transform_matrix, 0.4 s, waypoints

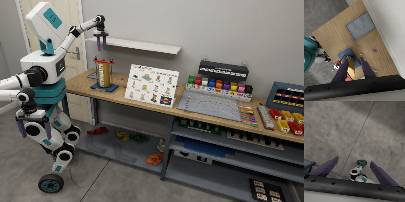R 131 -521 37, 0 0 -100, -99 13 0, 128. L 408 369 338, 0 0 -100, 74 68 0, 46. Base. Camera 623 -1436 750, 14 88 -46, 99 -12 7
right matrix: -0.129 -0.992 -0.003 0.131 -0.992 0.129 -0.001 -0.521 0.001 0.003 -1.000 0.037; gripper: 0.128
left matrix: -0.675 0.738 -0.001 0.408 0.738 0.675 0.004 0.369 0.003 0.002 -1.000 0.338; gripper: 0.046
base: 0.000 0.000 0.000

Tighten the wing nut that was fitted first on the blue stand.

done
